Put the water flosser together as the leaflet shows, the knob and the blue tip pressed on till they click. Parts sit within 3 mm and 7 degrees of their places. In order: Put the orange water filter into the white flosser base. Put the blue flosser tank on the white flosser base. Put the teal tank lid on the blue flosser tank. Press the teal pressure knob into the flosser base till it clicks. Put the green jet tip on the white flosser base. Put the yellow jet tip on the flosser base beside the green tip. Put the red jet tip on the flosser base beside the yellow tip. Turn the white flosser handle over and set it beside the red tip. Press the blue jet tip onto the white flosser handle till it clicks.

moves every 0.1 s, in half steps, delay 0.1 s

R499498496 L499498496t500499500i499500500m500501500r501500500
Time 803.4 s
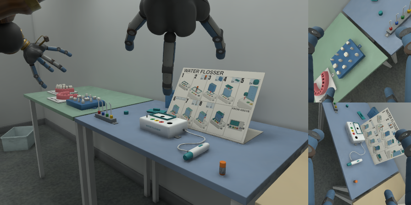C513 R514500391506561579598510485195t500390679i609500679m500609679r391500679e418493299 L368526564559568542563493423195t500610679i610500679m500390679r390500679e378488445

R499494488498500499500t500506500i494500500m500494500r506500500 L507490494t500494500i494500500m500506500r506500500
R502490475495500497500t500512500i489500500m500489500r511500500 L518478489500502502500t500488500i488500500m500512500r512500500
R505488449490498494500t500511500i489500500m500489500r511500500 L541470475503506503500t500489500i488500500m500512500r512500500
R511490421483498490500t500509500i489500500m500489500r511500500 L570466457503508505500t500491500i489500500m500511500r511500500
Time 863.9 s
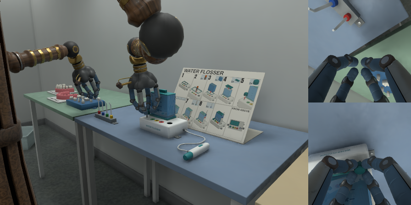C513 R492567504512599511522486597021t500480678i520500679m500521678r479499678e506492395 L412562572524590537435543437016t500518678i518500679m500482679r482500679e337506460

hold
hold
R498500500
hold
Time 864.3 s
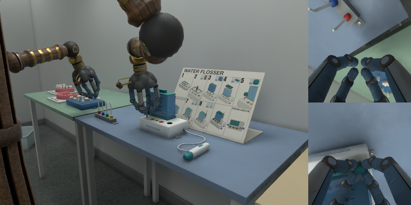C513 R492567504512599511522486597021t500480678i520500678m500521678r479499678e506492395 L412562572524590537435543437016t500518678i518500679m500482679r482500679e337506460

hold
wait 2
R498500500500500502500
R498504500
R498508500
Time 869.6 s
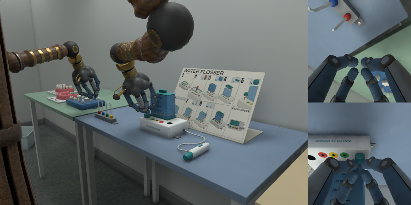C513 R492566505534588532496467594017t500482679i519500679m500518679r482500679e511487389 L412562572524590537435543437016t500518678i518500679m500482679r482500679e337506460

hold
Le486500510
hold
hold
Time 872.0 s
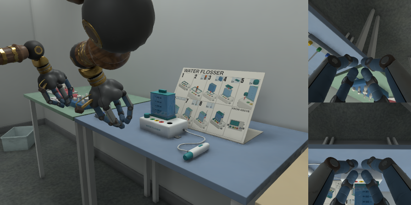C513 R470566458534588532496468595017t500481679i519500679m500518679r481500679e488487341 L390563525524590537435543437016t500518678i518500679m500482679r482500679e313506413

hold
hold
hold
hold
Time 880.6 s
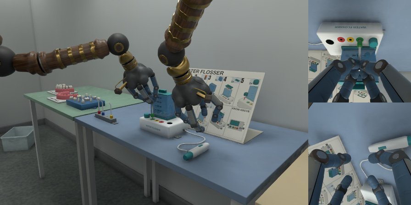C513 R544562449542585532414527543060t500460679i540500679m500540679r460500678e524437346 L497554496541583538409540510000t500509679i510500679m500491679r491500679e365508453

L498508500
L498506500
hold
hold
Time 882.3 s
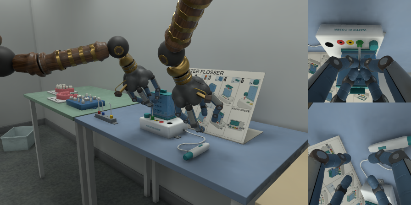C513 R544562449542585532414527543060t500460679i540500679m500540679r460500678e524437346 L496556496541583538409540510011t500515679i515500679m500484679r485500679e365508453

L477470491
L466468496t500501500i501500500r499500500
L446472514t500502500i503500500m500498500r498500500
L420480533
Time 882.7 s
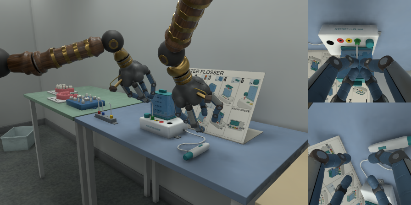C513 R544562448542585532414527543060t500460679i540500679m500540679r460500678e524437346 L491550495541583538409541510012t500516679i516500679m500484679r484500679e361509451

L405488547500498500500i502500500
L398496555t500501500
L397502557502498501500
L397506557
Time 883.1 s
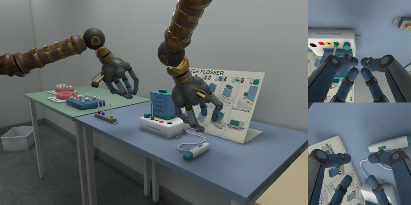C513 R544562449542585532414527543060t500460679i540500679m500540679r460500678e524437346 L470548505541583538409541509015t500517678i518500679m500483679r483500679e346512446

L399512557
L401516558
L409520554500498502500
L424524549
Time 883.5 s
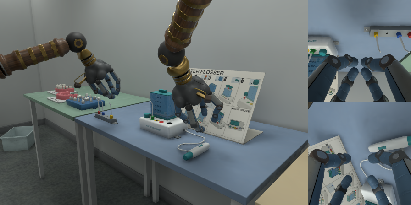C513 R544562448542585532414527543060t500460679i540500679m500540679r460500678e524437346 L448551518540583539409540509015t500518678i518500679m500483679r483500679e332513440

L450524538
L477522524502498500500
L494514510
L499506502
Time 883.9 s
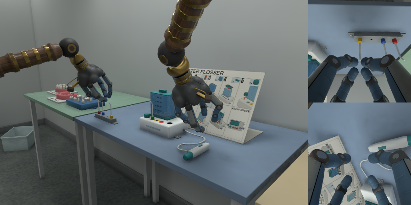C513 R544562449542585532414527543060t500460679i540500679m500540679r460500678e524437346 L440556525540583539409540509015t500518679i518500679m500483679r483500679e328512437

hold
hold
L499506504
L504514509
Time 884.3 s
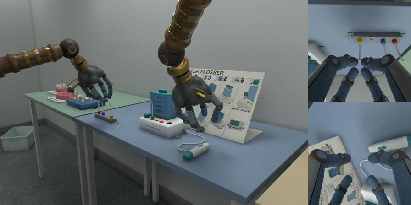C513 R544562449542585532414527543060t500460679i540500679m500540679r460500678e524437346 L440557525540583540409540509015t500518679i518500679m500483679r483500679e328512437

L512524514
L514532515
L510526514
L504516509
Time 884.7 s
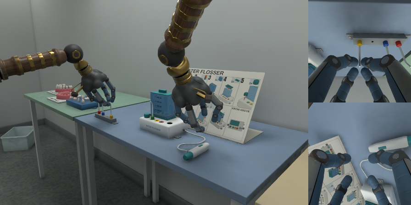C513 R544562449542585531414527543060t500460679i540500679m500540679r460500678e524437346 L443563528539583540408539509015t500518679i518500679m500483679r483500679e330512439

L501506504
hold
hold
Lt500496500i495500500m500505500r505500500
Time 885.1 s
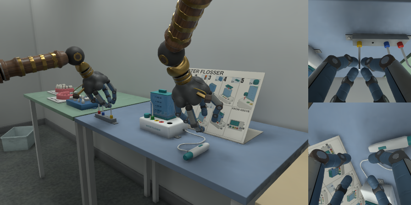C513 R544562449542585532414527543060t500460679i540500679m500540679r460500678e524437346 L443564529540583540409540509015t500518679i518500679m500483679r483500679e331513439

hold
Lt500496500i495500500m500505500r506500500
Lt500496501i495500500m500505500r506500500
Lt500496500i495500500m500505500r506500499
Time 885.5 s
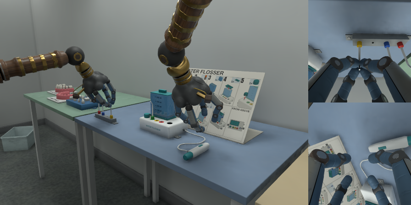C513 R544562449542585532414527543060t500460679i540500679m500540679r460500678e524437346 L443564529540583540409539509007t500514679i513500679m500487679r487500680e331513439

Lt500495500i494500500m500506500r507500499
Lt500493499i493500499m500507499
Lt500494497i493500496m500508496r509500496
Lt500493497i491500495m500509495r510500495
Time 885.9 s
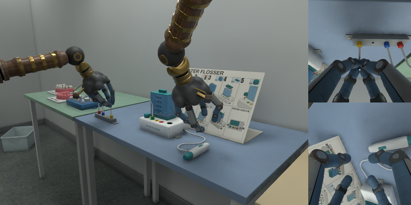C513 R544562449542585532414527543060t500460679i540500679m500540679r460500678e524437346 L443564529540583540409540509001t500510680i510500681m500490681r490500681e331513439

Lt500492495i487500492m500513492r514500492
Lt500488493i482500489m500518489r519500489
hold
hold
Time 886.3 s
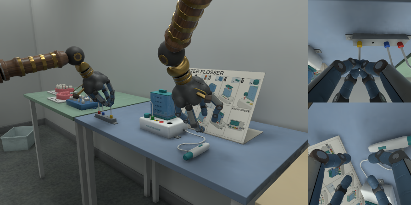C513 R544562449542585532414527543060t500460679i540500679m500540679r460500678e524437346 L443564529540583540409540509000t500509679i510500680m500491680r492500680e331513439

L498482499
L499464496
L511456487
L527458470
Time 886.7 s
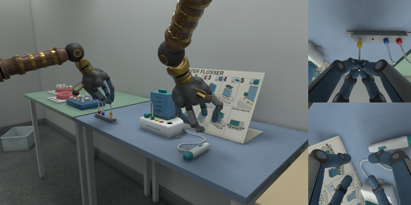C513 R544562449542585532414527543060t500460679i540500679m500540679r460500678e524437346 L444559528540583540409540509000t500509679i510500680m500491680r492500680e331513439

L551460440
L566464413500502500500
L574468402
L580474403
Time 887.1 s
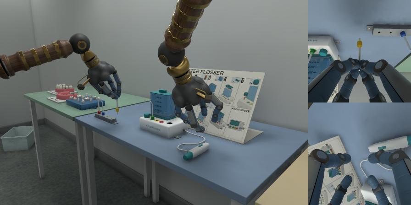C513 R544562449542585531414527543060t500460679i540500679m500540679r460500678e524437346 L456551513540583540409539509000t500509679i510500680m500491680r492500680e335513441

L586480408498502500500
L594482416
L604488432
L612494453
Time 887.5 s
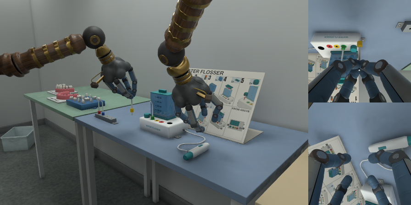C513 R544562449542585531414527543060t500460679i540500679m500540679r460500678e524437346 L477547494540583539408539510000t500509679i510500680m500491680r492500680e347512446

L606502477
L590508497500504498500
L555512506
L522514507
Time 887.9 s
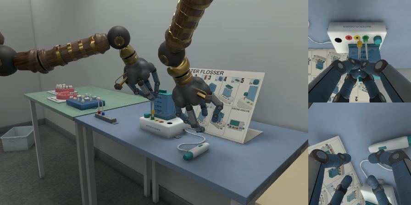C513 R544562449542585531414527543060t500460679i540500679m500540679r460500678e524437346 L499548490540583539408539511000t500509679i510500680m500491680r492500680e367508453

L503510505
hold
hold
L498500500
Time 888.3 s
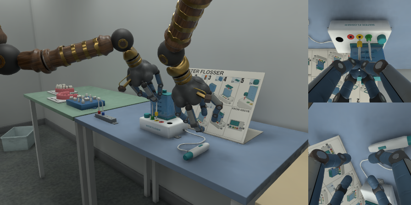C513 R544562449543585532414527543060t500460679i540500679m500540679r460500678e524437346 L501550491541583539409540511000t500509679i510500680m500491680r492500680e369507454

Li483500490m501517490r518499489
L499504502500498498500
L497506503499496496500
L496504501
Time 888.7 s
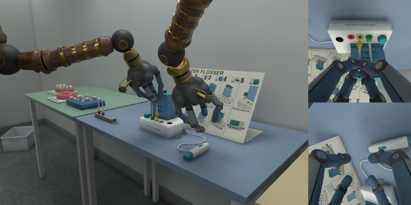C513 R544562449542585532414527543060t500460679i540500679m500540679r460500678e524437346 L502551491541583539409540510000t500509679i510500680m500491680r492500680e369507454

hold
L496504501
L496508501
L498510500
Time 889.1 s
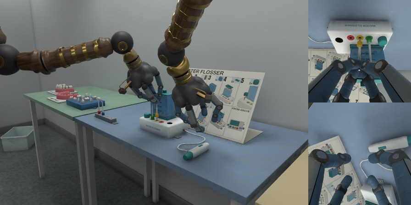C513 R544562449542585532414527543060t500460679i540500679m500540679r460500678e524437346 L501552491541582539409541509000t500509679i510500680m500491680r492500680e369507454

L498510499
L496508499
L496510499
L496510501
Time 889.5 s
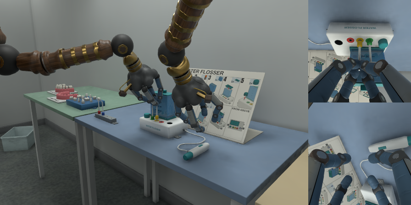C513 R544562449542585532414527543060t500460679i540500679m500540679r460500678e524437346 L501555491541582539409541509000t500509679i510500680m500491680r492500680e368507453

L498508500
L498504500
hold
Lt501490494
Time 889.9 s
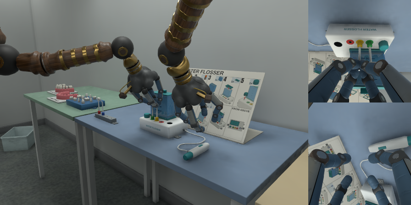C513 R544562449542585532414527543060t500460679i540500679m500540679r460500678e524437346 L501556491541582539409541509000t500509679i510500680m500491680r492500680e368507453

hold
Lt501493496i488500493m500512493r513500492
Lt500498499i496500498m500504498r504500498
Lt500501500i501500500m500499500r499500500
Lt500501500i501500500m500499500r499500500
Lt500502500i502500500m500498500r498500500
Lt500502499i502500499m500498499r498500499
Lt500506499i506500499m500494499r493500499
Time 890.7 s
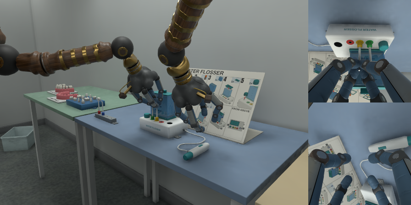C513 R544562449542585532414527543060t500460679i540500679m500540679r460500678e524437346 L501556491541582539409541509002t500511679i512500680m500488680r489500681e368507453

Lt500504500i504500500m500495499r494500499
Li503500500m500497500r496500500
Lr499500500
L495494497m500501500
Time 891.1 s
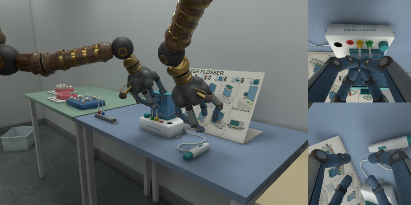C513 R544562449542585532414527543060t500460679i540500679m500540679r460500678e524437346 L501557491541582539409541509012t500515679i516500679m500484679r484500679e368507453

L490482492
L481472490t500502500i502500500m500498500r498500500
L468470498m500498500
L454474514
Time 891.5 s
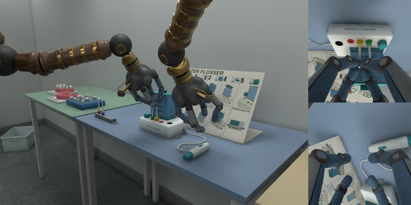C513 R544562449542585532414527543060t500460679i540500679m500540679r460500678e524437346 L500553490541582539409541509012t500516679i516500679m500484679r484500679e367508453

L429480539r499500500
L406486559
L396492568
L395494572
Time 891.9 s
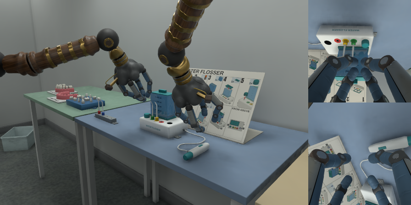C513 R544562449542585532414527543060t500460679i540500679m500540679r460500678e524437346 L485549497541582539409541509015t500517679i518500679m500483679r482500679e355511450

L395498572502500501500
L395502572
L395504574
L396504576
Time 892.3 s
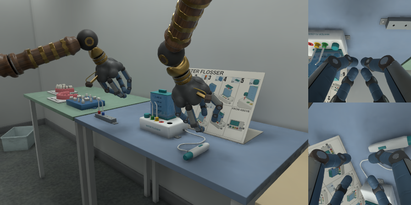C513 R544562449542585532414527543060t500460679i540500679m500540679r460500678e524437346 L462548513541582539409541510015t500517679i518500679m500483679r482500679e339513443

L398506576500498502500
L398510576
L398514576
L401516573
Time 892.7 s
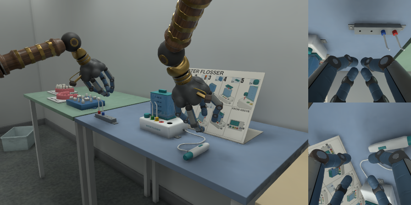C513 R544562449542585532414527543060t500460679i540500679m500540679r460500678e524437346 L439550529541583539409540510015t500517679i518500679m500483679r482500679e330512438

L414518566
L430520557
L458520538
L485516520
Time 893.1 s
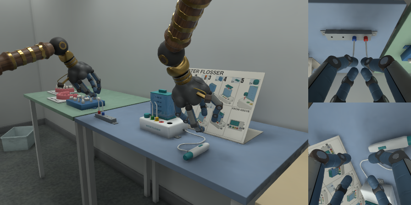C513 R544562449542585532414527543060t500460679i540500679m500540679r460500678e524437346 L421554544541583539409540510015t500517679i518500679m500483679r482500679e327512436

L496508509
hold
hold
hold
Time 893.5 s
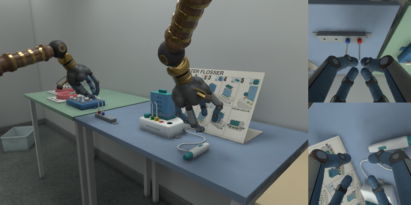C513 R544562449542585531414527543060t500460679i540500679m500540679r460500678e524437346 L419557547540583539409540510015t500517679i518500679m500483679r482500679e327512437

L501508504
L506516507500500502500
L511526512
L515532517
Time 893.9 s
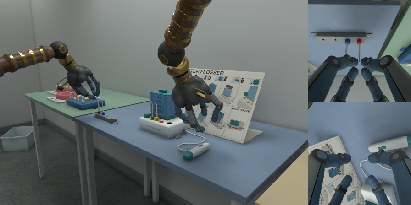C513 R544562448542585532414527543060t500460679i540500679m500540679r460500678e524437346 L420558548540583540409539510015t500517679i518500679m500483679r482500679e328512438

L512528514
L504516507
L500506502
hold
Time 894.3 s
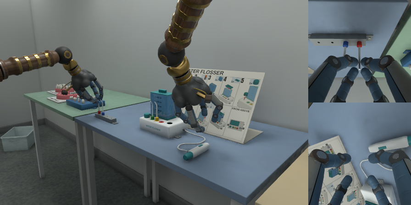C513 R544562449542585531414527543060t500460679i540500679m500540679r460500678e524437346 L423564551539583540408539510015t500517679i518500679m500483679r482500679e331513440

hold
Lt500496500i497500500m500504500r504500500
Lt500494500i494500500m500506500r506500500
hold
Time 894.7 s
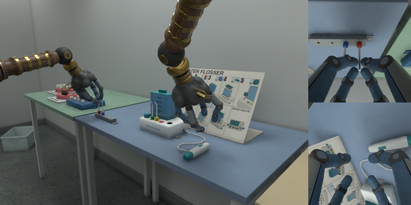C513 R544562448542585532414527543060t500460679i540500679m500540679r460500678e524437346 L423565550540583540408539510014t500517679i517500679m500483679r483500679e331513440

Lt500494499i494500499m500506499r507500499
Lt500494499i494500499m500507499r507500499
Lt500494499i493500499r507500499
Lt500497499i496500498m500504498r504500498
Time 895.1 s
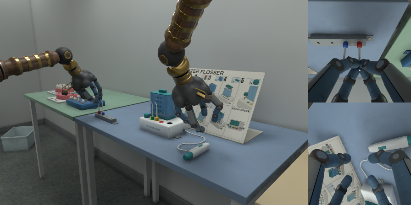C513 R544562449542585532414527543060t500460679i540500679m500540679r460500678e524437346 L423565550540583540408539510003t500511680i513500680m500488680r488500680e331513440

Lt500494496i491501494m500509494r508500495
Lt500491494i488500492m500514491r513500491
Lt500492495i489500494m500512493r512500493
Lr511500494
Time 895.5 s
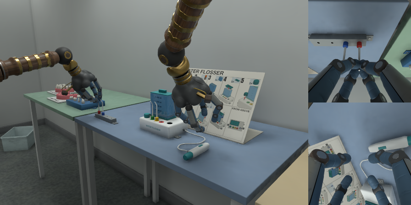C513 R544562449542585532414527543060t500460679i540500679m500540679r460500678e524437346 L423565550540583540408539510000t500509679i510500679m500490679r491500679e331513440

L498496500r510500494
L498484500i490500494
L496470499
L493464487
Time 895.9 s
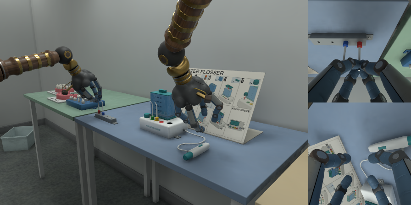C513 R544562449542585532414527543060t500460679i540500679m500540679r460500678e524437346 L423563550540583540408539510000t500509679i510500679m500490679r491500679e331513440

L491466471
L499470440m499512493r511500494
L514474410498502500500
L533476396t500491495i488500493m499514492r513500493
